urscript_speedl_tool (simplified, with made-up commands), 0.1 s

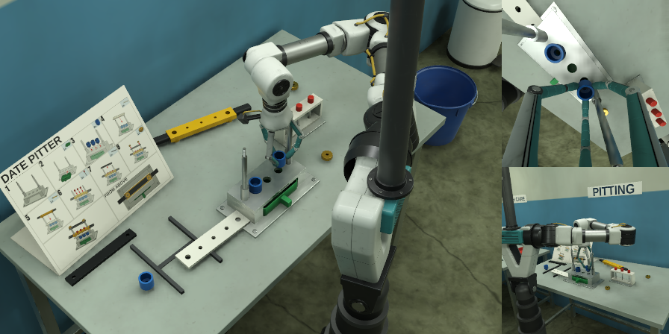R 74 1387 1314, 8 99 8, 38 -10 92, 30, tips 0 -21 199, 19 11 199, -19 11 199. Base. Camera 1503, 0 74 68, 100 0 0

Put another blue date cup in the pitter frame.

speedl(in_tool([0.000, 0.000, 0.000, 0.00, 0.00, 0.00]), a=5)
rq_move(233)
set_thumb([0.000, 0.000, 0.000])
set_index([0.000, 0.000, 0.000])
set_middle([0.000, 0.000, 0.000])
set_base([0.000, 0.000, 0.00])
